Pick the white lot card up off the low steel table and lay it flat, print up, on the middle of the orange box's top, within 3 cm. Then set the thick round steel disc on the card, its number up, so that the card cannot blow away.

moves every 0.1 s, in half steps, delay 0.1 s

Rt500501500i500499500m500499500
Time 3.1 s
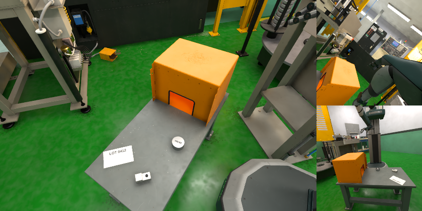C550 R590559351477588541465453581096t515488623i521606624m504606625e588463364

R488502499498498502500t500505501i500495501m500495500
R470504499493494507500i500493501
R448506499487490511500t500506501i500494501m500495500
R426508497481488514500i500497500m500495500
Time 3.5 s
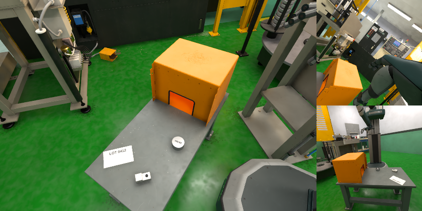C550 R585559351473588538464454581093t515493624i521599625m504602625e585462363

R410508497476486516500t500508501i500496501m500498500
R402510494472488515500t500501500i500501500
R400510494472490515500t500507501i500496501m500498500
R400510494473492513500t500498499i500501499m500498500
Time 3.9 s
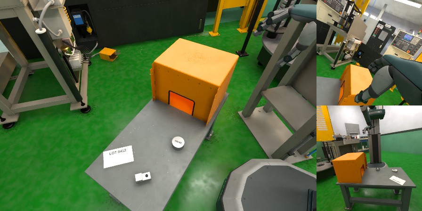C550 R566562349460590519461465585085t515498625i521597626m504599625e572452356

R400510494471494511500m500499500
R400510494471498511500t500496499
R400510494471500509500t500498500i500501500
R398510494473500507500
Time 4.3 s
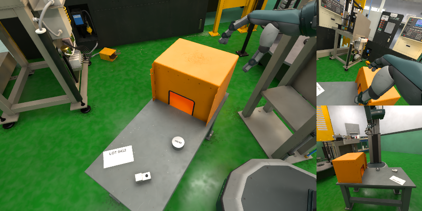C550 R544564348452588499461479590086t515497624i521597625m504597625e561444346

R402510494473502507500
R410510495475504506500
R426506497480504504500
R446504497486504503500
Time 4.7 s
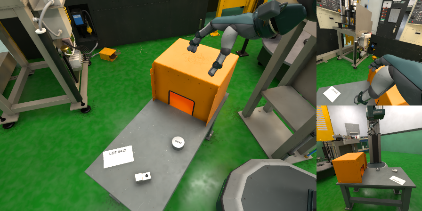C550 R524566346448584484463495593087t515496624i521597625m504597625e554439337

R470502499492502501500
R488500499
R498500500
hold
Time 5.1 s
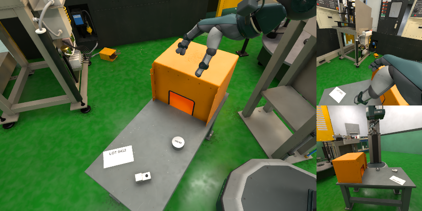C550 R518567345447582480465500593087t515496624i521597625m504597625e552438335

hold
R500502500
R500506500e500506500
R500514500e500512500
R502522500e500520500
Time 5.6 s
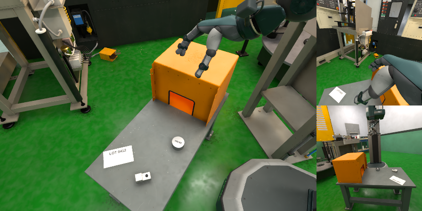C550 R518568346447582480464500593087t515496624i521597625m504597625e552438335

R500528500e500526500
R500532500e500532500
R500540500e500538500
R500546500e500546500
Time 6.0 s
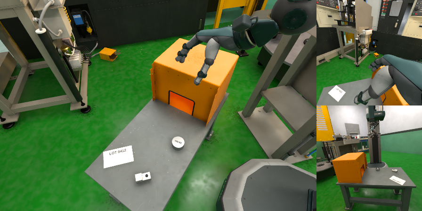C550 R519574345447582480464500593087t515496624i521597625m504597625e552444335

R500552500e500550500
R500554500e500552500
R500550500e500550500
R500546500e500546500
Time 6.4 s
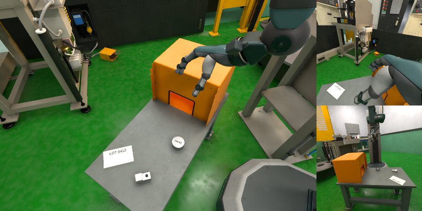C550 R519585345447582480464500593087t515496624i521597625m504597625e552455335

R500544500e500542500
R500544500e500542500
R500544500e500542500
R500544500e500542500
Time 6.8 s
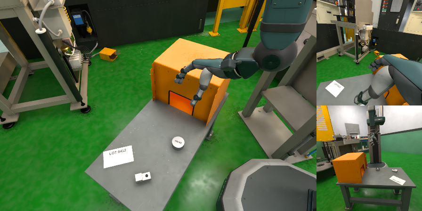C550 R518595345447582480464500593087t515496624i521597625m504597625e552465335

R502544500e500544500
R500542500e500540500
R500540500e500540500
R500540502e500538500
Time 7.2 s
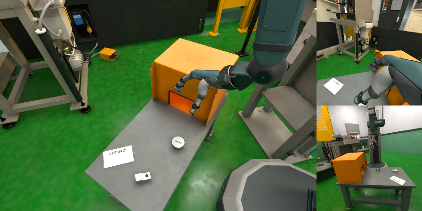C550 R519604345447582480464500593087t515496624i521597625m504597625e552474335

R500540500e500538500
R500540500e500538500
R500540500e500538500
R502540500e500540500
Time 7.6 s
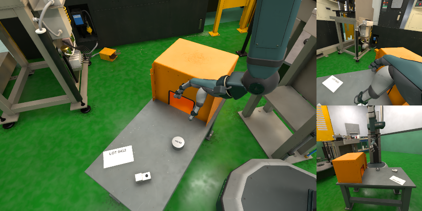C550 R518613346447582480464500593087t515496624i521597625m504597625e552482335

R500540500e500538500
R500540500e500538500
R500540500e500538500
R500540500e500538500
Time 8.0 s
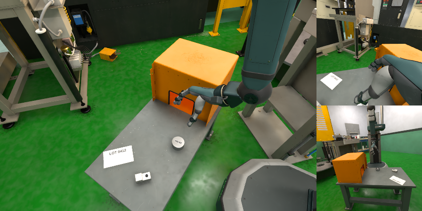C550 R519621346447582480464500593087t515496624i521597625m504597625e552491335

R500540500e500538500
R500538500e500538500
R500538500e500536500
R500538500e500536500
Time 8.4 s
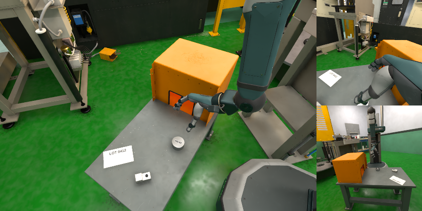C550 R518629346447582480464500593087t515496624i521597625m504597625e552499335

R500538500e500536500
R500536500e500534500
R502534500e500534500
R502534500e500532500
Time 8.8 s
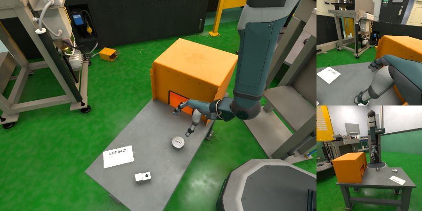C550 R518637346447582480464500593087t515496624i521597625m504597625e552507335

R500534500e500534500
R500534500e500532500
R500532500e500530500
R500530500e500528500
